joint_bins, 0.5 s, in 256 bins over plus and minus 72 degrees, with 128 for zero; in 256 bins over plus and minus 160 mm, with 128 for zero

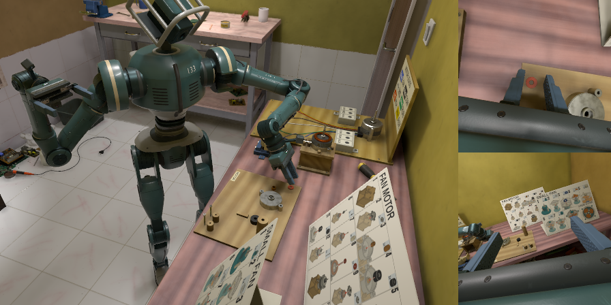R joints 1 42 76 139 -69 86 -2, 282 -352 380, 85 53 -7, 53 -85 -2, 110. L joints 69 56 -81 114 -137 89 96, 497 296 55, 45 32 -84, 60 -80 2, 31. Torso joints 477. Base. Camera 1212 -329 804, -73 37 -57, 44 90 3

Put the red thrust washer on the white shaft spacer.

128 128 128 128 128 128 128 255 122 126 126 124 123 123 130 73 128 128 128 128
